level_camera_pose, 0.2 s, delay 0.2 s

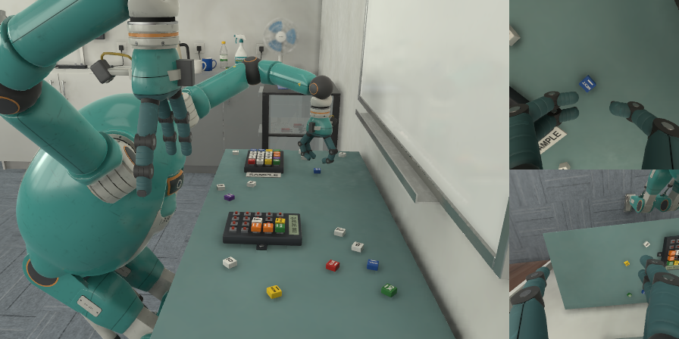R -119 194 553, 0 100 0, 12 0 99, 126, tips 0 -75 146, 12 74 147, -12 74 147. L 201 466 1338, 0 100 0, 66 -1 -75, 39, tips 0 28 129, 12 -27 131, -12 -27 131. Base. Camera 512, 0 35 94, 100 0 0
R470549388500600500512500599126t500500500i500500500m500500500 L550617585500600500566499425039t500500500i500500500m500500500 B500500500

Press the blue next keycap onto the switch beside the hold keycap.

L552622589500600500566500425039t500501500
